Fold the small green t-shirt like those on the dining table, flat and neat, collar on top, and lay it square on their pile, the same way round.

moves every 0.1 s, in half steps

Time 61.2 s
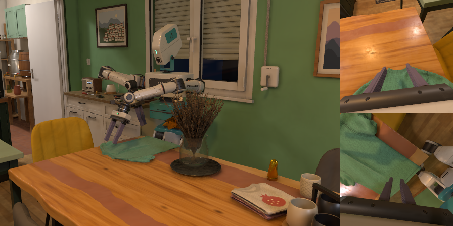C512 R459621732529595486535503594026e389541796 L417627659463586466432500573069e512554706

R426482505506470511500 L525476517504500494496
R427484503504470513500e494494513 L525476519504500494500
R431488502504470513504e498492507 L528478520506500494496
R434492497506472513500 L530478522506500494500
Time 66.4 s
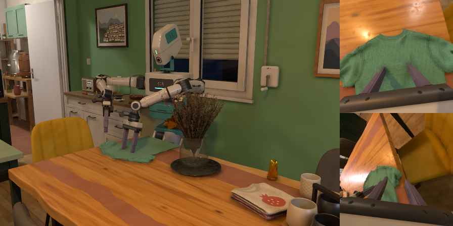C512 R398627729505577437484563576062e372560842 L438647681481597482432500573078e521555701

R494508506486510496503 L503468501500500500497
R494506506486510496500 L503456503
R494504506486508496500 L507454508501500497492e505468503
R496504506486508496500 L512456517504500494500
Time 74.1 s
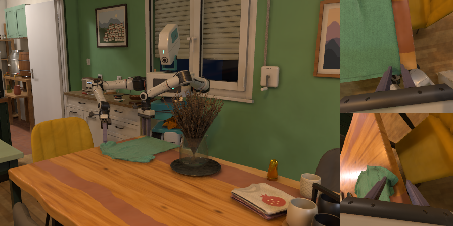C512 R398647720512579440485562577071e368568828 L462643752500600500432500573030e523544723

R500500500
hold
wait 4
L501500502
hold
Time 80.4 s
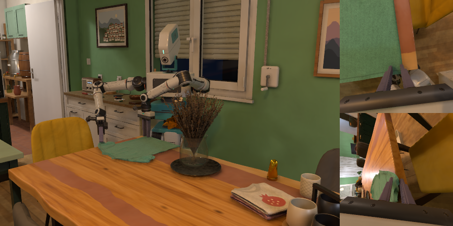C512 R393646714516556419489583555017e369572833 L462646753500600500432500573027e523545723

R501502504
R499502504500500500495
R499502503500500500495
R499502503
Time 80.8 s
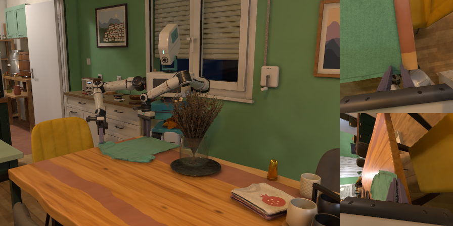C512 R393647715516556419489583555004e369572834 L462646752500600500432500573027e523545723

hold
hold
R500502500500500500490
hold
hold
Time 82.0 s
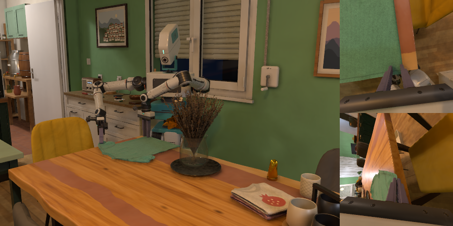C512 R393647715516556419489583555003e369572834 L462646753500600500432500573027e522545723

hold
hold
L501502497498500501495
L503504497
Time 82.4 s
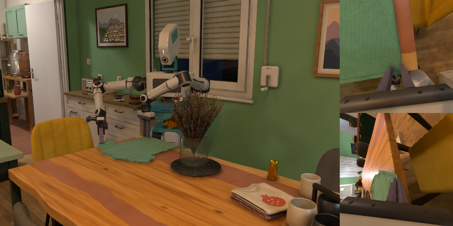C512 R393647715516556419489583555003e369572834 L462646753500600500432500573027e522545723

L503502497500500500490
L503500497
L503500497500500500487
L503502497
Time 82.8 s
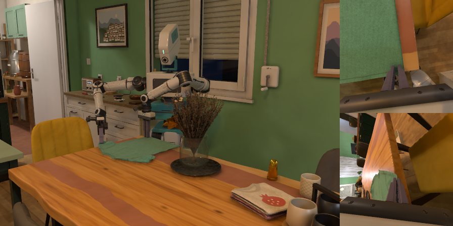C512 R393647715516556419489583555003e369572834 L463647752500600500432500573011e523545723

L503502497500500500496
L503502497
L503502497500500500495
L503504497
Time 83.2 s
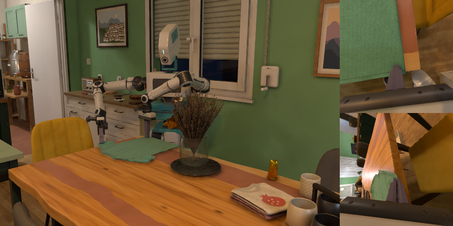C512 R393647715516556419489583555003e369572834 L463647751500600500432500573000e524545722

L501506497
L499506498
L500506500
hold
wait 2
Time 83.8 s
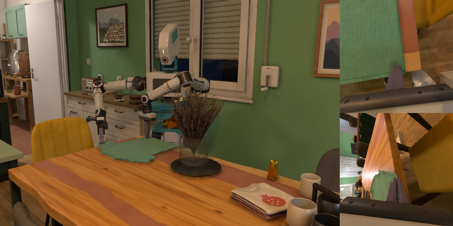C512 R393647715516556419489583555003e369572834 L464648751500600500432500573000e524546722

L500494500500500500510
L499488503
L497488503
L497490503502500499525
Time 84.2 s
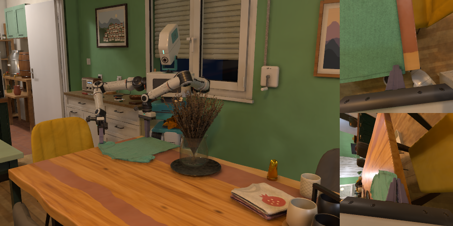C512 R393647715516556419489583555003e369572834 L463646751500600500432500573000e524545722

L496494501
L498498501500500500520
L498498501
L498500501
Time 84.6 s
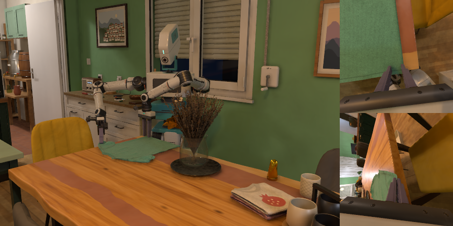C512 R393647715516556419489583555003e369572834 L463645751500600500432500573034e524545722

L498504501
L498508501
L500510500
L500512500
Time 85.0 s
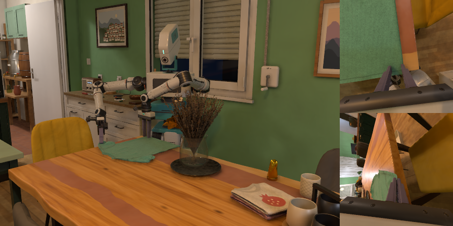C512 R393647715516556419489583555003e369572834 L463647751500600500432500573034e523546722

L500512500
L500510500
hold
hold
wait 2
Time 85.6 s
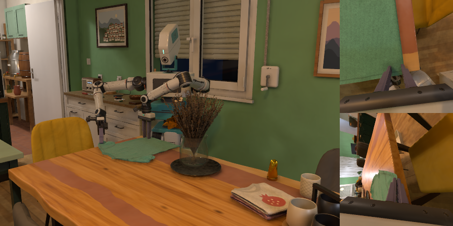C512 R393647715516556419489583555003e369572834 L463648751500600500432500573034e523546722

L500506500500500500495
hold
L502504499500500500490
L503504497
L503504497500500500496
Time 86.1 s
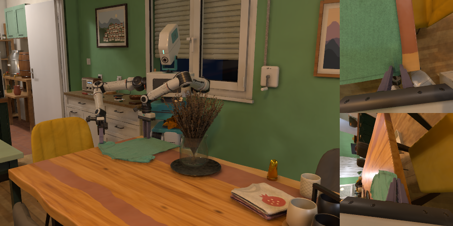C512 R393647715516556419489583555003e369572834 L463648751500600500432500573021e523546722

hold
R500500500 L504506499502500499496
L503506497
L503504497500500500495
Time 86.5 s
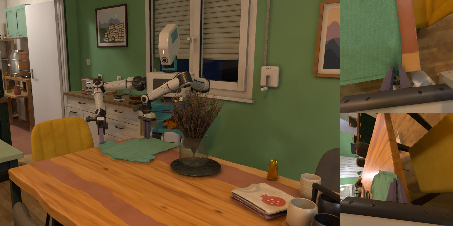C512 R393647715516556419489583555003e369572834 L463648751500600500432500573017e524546722

hold
L504506499500500500497
L505506496
L505506496500500500497
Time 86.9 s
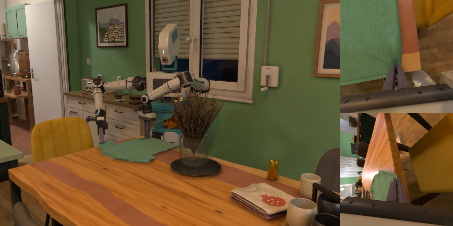C512 R393647715516556419489583555003e369572834 L463648750500600500432500573009e524546722

hold
L503506497
L505506496
hold
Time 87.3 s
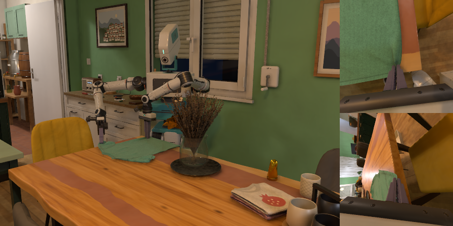C512 R393647715516556419489583555003e369572834 L464648750499600500432500573004e525546721

hold
hold
hold
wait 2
R500490500503498503500 L502500499502500499500
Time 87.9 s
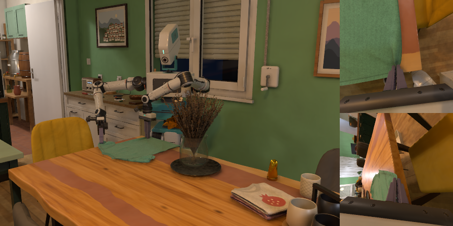C512 R393647715516556419489583555003e369572834 L464648750499600500432500573004e525546721

R500478500504498505500 L502494499
R501470502504498507500 L502492499503500501500
R501468502507498508500 L502490499503500503500
R504464499509496508500 L501488497505500503500
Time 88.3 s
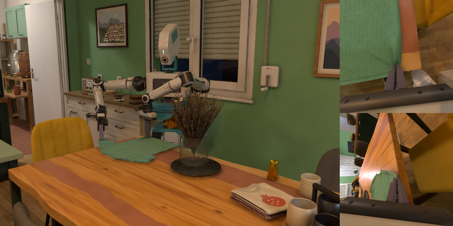C512 R393641716514560421484580558003e369568835 L464646750498600502432498574004e527546720

R505462496508496510500 L503488497505500503500
R506460494508496510500 L504490499504500505500
R508460491509498510500 L503488497504500505500
R513458489510496511500 L504488494505500503500
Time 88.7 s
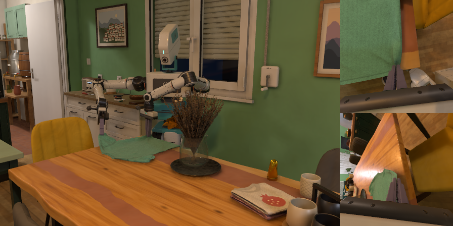C512 R395632714512566426477574563003e369567834 L465644749495600505432493573004e531545719

R515458487510496511500 L506488494505500503500
R518458484510496511500 L507490496506500504500
R518460479510498511500 L508490493506500504500
R521462474510498511500e496514444 L508490493506500504500
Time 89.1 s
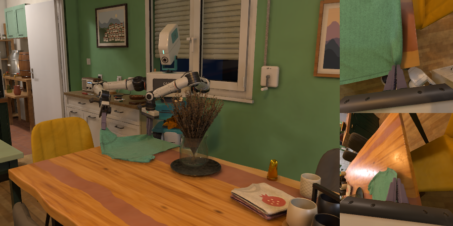C512 R399623711507573432469567568003e368570828 L467641748492599509433488573004e536545716

R524464471509496514500 L508488493506500504500
R528468470509496514500 L508490493506500504500
R529472467511496513500 L510492491504500505500
R531474465511496513500 L510492491504500505500
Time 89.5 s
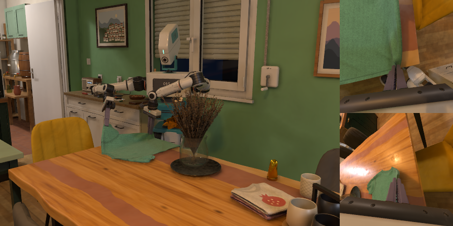C512 R405615704502578438460558571003e369573812 L468639746489598513433483572004e543545714

R531478465510498511500 L510494491506500504500
R531484465510498511500 L510496491506500504500
R532488464510496511500 L510496491505500503500
R533490466508496512500 L510496491505498503500
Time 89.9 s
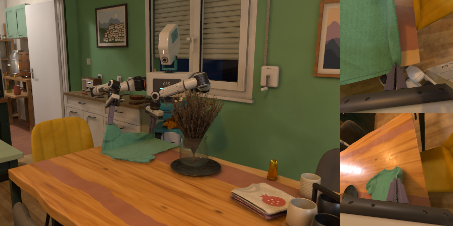C512 R412611696496583444453548574003e373574794 L471638744485597517434478572004e549547713

R531494467508498512500 L510496491504500505500
R527496468508498510500 L510498491504500505500
R526500470507496508500 L508500493505500503500
R525502473507496508500 L504500494505500503500
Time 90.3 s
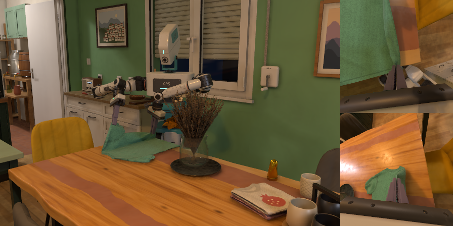C512 R419610689490586449448539576003e380573780 L473637742482596520434473570004e554548712

R524504475507498508500 L504500492503500503500
R520504479506498506500 L504500494
R517504482504498507500 L505500496503500501500
R510502491
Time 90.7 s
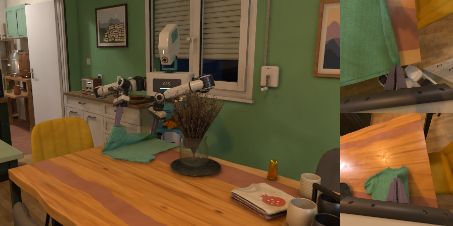C512 R423611685486587453445532577003e386572771 L474637741481596522435471570004e557550711

R503500497
hold
hold
hold
hold
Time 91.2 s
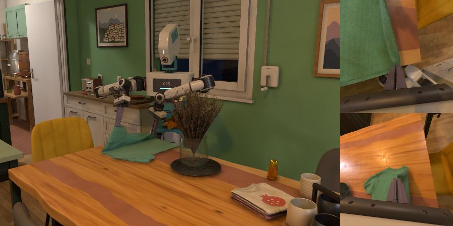C512 R424611684486587453445532577003e386572771 L474637741480595522435470570004e557550711

hold
R499500498
R499500498502500499500
hold
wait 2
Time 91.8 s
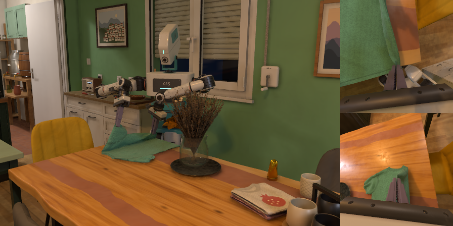C512 R424611684486588454445532577003e386572771 L474637741480595522435470570004e557550711

R506502494501500502500 L502502499501500504500
R514504485502500506500 L503502497
R518508479505498509500 L507502496501500504500
R520510479507498508500 L506502494503500503500
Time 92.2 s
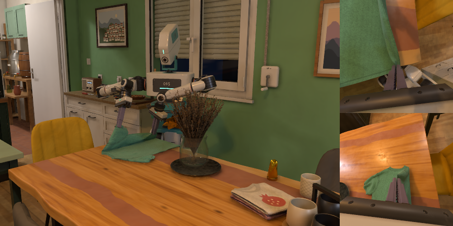C512 R426612681483588455443528577003e390571766 L474637740478595523436468570004e560551711

R522514476507498508500 L504502494503500503500
R523518474507496508500 L504502494504500505500
R523520474508496510500 L506504494504500505500
R523522474508496510500 L506506494505500503500
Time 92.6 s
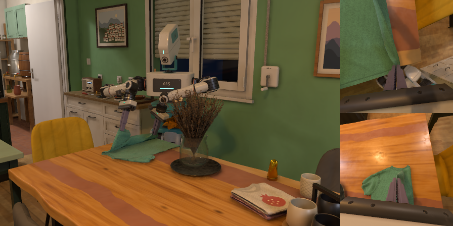C512 R431616676478589460440520577003e399570759 L476638739475593526437464569004e564553711

R524528475508498512500 L506506494505500503500
R524530475508498512500 L506508492504500505500
R524532475510496511500 L506508494504500505500
R520536477509496510500 L504508494506500504500
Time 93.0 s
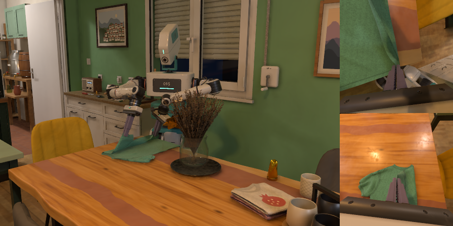C512 R437623670471590467437508577003e410571752 L477640738472592529438460567004e568556711

R517538480508496510500 L503508495506500504500
R515540482508496512500 L505510496503500503500
R514538485508496512500 L503508497503500503500
R513538487508496510500 L503508497506500504500
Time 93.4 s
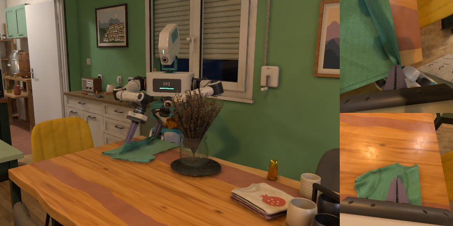C512 R440631666464589472435497576003e422572747 L478642737470590532439456566004e570559711

R510538491508496510500 L503510497506500504500
R508536491507498508500 L501510497503500503500
R504534494507498508500 L500508500503500503500
R503532497507498508500 L500506500503500503500
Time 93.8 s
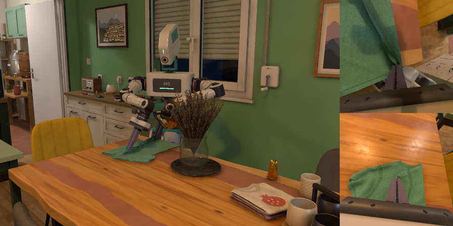C512 R442639664459588476434489574003e432575745 L478643736467588535440452565004e573563711

R501528497506498506500 L502506499
R501522497504498505500 L500504500503500501500
R500514500 L500504500
hold
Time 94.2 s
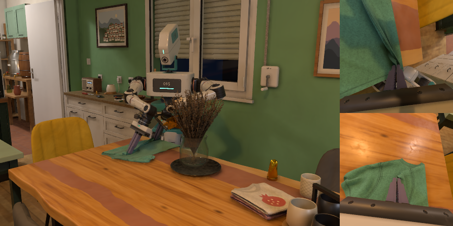C512 R442644664455587479433483573003e438577744 L478644736466587537441450564004e573564711

L500500500
R500500500502500499500
hold
hold
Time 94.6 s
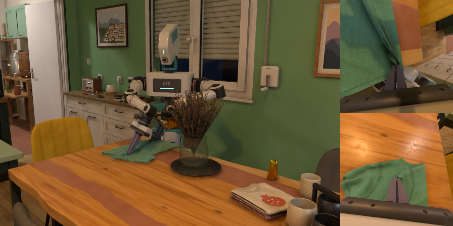C512 R442645664455587479433483572003e439577744 L478645736466587537441450564004e573564711

hold
R493490504 L498498501e493490498
R485478511498500501500 L495498504497500499500e491488497
R478470518497502499500 L494496506495500497500
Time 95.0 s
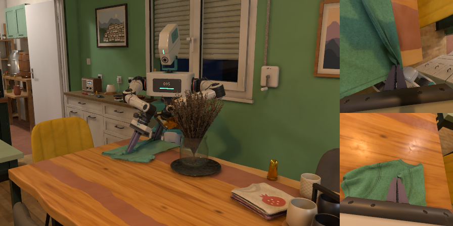C512 R440642665455587479433483573003e434576745 L478644736466587536441451564004e572563711

R475468519497504497500 L494496508497502497500
R471466522497504497500 L494496508496502495500
R470466523497504497500 L492494507496500495500
R468464525496504495500 L492494509495500497500
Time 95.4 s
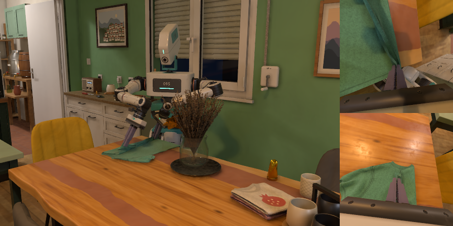C512 R434635670457587477435487575003e421573747 L476643738469589533440455566004e569560711

R466466526493504492500 L492494509495500497500
R466468526491504492500 L492494507496500495500
R466470526491504492500e442498529 L492494507496500495500
R468472525491504492500e445502533 L492494507495500497500
